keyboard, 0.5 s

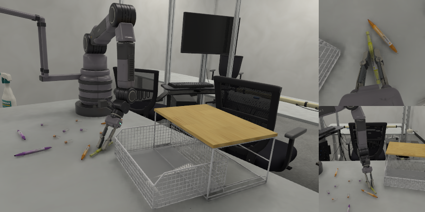R -175 358 766, -31 77 -56, -91 -8 40, 10. Camera 1128, 1 26 96, 100 -6 0

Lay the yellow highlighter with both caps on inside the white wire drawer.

> d2 r34 s7 q2 x10
